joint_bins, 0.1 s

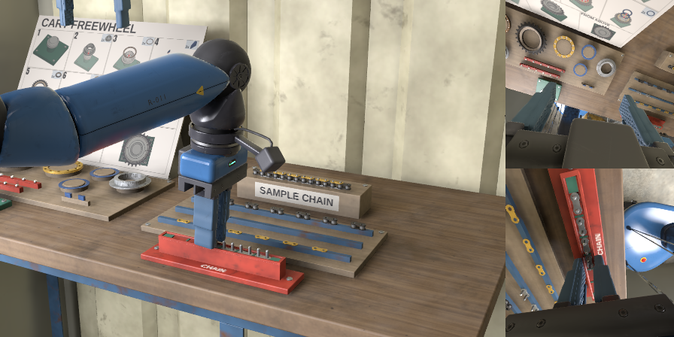R joints 31 -5 104 5 -101 -111, 363 -367 47, 2 8 -100, -99 17 0, 16. L joints -28 50 65 0 -115 28, 616 -67 294, 0 0 -100, 0 -100 0, 94. Torso joints 806. Base. Camera -433 -676 420, 91 29 -31, 30 -95 0

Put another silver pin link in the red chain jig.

128 128 132 128 124 129 43 128 128 128 128 128 128 255 128 128 128 128
